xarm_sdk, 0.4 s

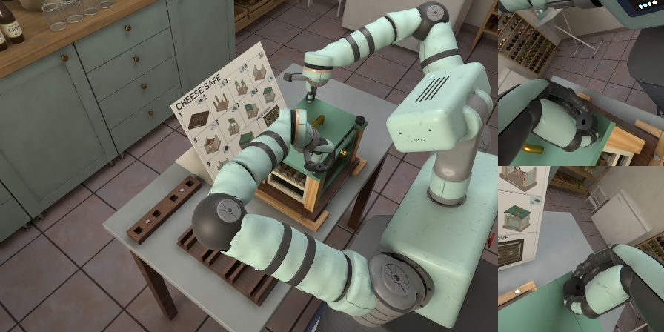R 519 -257 210, 0 1 -100, 37 -93 -1, 21, tips 13 24 104, 20 57 105, 6 57 104. L 352 -23 211, 0 1 -100, 38 92 1, 20, tips 14 -24 104, 20 -56 105, 5 -57 105. Base. Camera 127 564 917, 40 -52 -76, -79 -61 0
right.set_servo_cartesian([519.3, -257.1, 209.8, -179.5, -0.4, 22.0])
right.set_gripper_position(220)
right.move_thumb(12.6, 23.5, 103.7)
right.move_index(20.0, 57.0, 104.6)
right.move_middle(5.6, 57.0, 104.4)
left.set_servo_cartesian([352.3, -23.1, 210.6, 179.6, -0.1, 157.7])
left.set_gripper_position(212)
left.move_thumb(13.7, -24.1, 103.8)
left.move_index(19.8, -56.3, 105.0)
left.move_middle(5.3, -57.2, 104.6)
base.move(0.0, 0.0, 0.0)

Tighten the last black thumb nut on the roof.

right.set_servo_cartesian([521.0, -256.8, 209.7, -179.5, 0.1, -27.7])
right.set_gripper_position(64)
right.move_thumb(14.8, 36.4, 99.8)
right.move_index(18.9, 50.4, 102.8)
right.move_middle(4.6, 50.9, 102.4)
left.set_servo_cartesian([354.0, -23.7, 210.2, 179.8, 0.0, 106.4])
left.set_gripper_position(51)
left.move_thumb(13.0, -37.1, 99.9)
left.move_index(18.6, -50.0, 102.8)
left.move_middle(5.3, -49.4, 102.6)
base.move(0.0, -0.1, 0.0)
